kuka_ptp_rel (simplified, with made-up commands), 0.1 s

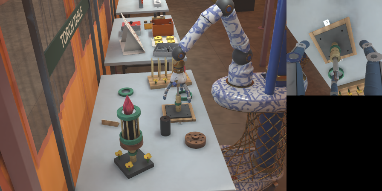R joints -29 22 -12 116 6 42 64, 440 129 124, 0 0 -100, 64 -77 0, 142, tips 0 -78 147, 69 40 147, -69 40 147. Torso joints 529. Base. Camera 618 1648 985, 1 -87 -49, -100 2 -6

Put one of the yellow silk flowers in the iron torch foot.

PTP_REL {A1 -0.18, A2 -1.01, A3 -0.17, A4 -0.54, A5 -0.36, A6 1.53, A7 0.31}
GRIP(121.4)
SET_thumb({thumb_x 0.0, thumb_y 1.1, thumb_z 0.2})
SET_index({index_x -3.2, index_y -1.5, index_z 0.4})
SET_middle({middle_x 2.9, middle_y -1.9, middle_z 0.2})
